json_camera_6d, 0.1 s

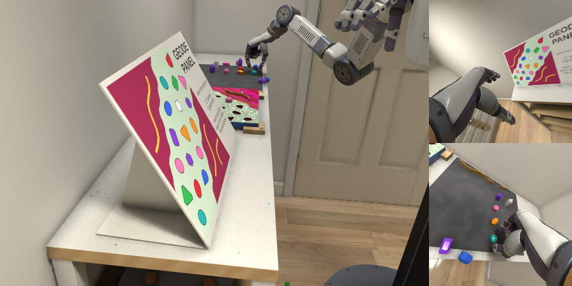R 163 -314 1408, -5 89 46, -91 -23 35, 19, tips 15 23 124, 15 71 126, 6 44 75, -10 40 66, -21 39 60. L 248 -176 566, -34 89 30, 86 15 49, 96, tips 15 12 123, 21 -106 124, 4 -106 125, -13 -107 122, -28 -104 102. Base. Camera 1257, 2 -89 -45
{"right": {"position": [0.163, -0.314, 1.408], "rotation": [-0.414, 0.405, -0.815, -0.909, -0.229, 0.348], "gripper": 0.019, "thumb": [0.015, 0.023, 0.124], "index": [0.015, 0.071, 0.126], "middle": [0.006, 0.044, 0.075], "ring": [-0.010, 0.040, 0.066], "little": [-0.021, 0.039, 0.060]}, "left": {"position": [0.248, -0.176, 0.566], "rotation": [-0.393, -0.427, 0.814, 0.855, 0.155, 0.494], "gripper": 0.096, "thumb": [0.015, 0.012, 0.123], "index": [0.021, -0.106, 0.124], "middle": [0.004, -0.106, 0.125], "ring": [-0.013, -0.107, 0.122], "little": [-0.028, -0.104, 0.102]}, "base": [0.000, 0.000, 0.000]}

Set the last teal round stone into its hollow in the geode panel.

{"right": {"position": [0.163, -0.314, 1.408], "rotation": [-0.418, 0.405, -0.813, -0.907, -0.231, 0.351], "gripper": 0.018, "thumb": [0.015, 0.024, 0.124], "index": [0.015, 0.070, 0.126], "middle": [0.006, 0.044, 0.075], "ring": [-0.010, 0.040, 0.066], "little": [-0.022, 0.039, 0.059]}, "left": {"position": [0.248, -0.176, 0.566], "rotation": [-0.393, -0.427, 0.814, 0.856, 0.155, 0.494], "gripper": 0.096, "thumb": [0.015, 0.012, 0.123], "index": [0.021, -0.106, 0.124], "middle": [0.004, -0.106, 0.125], "ring": [-0.013, -0.107, 0.122], "little": [-0.028, -0.104, 0.102]}, "base": [0.000, 0.000, 0.000]}
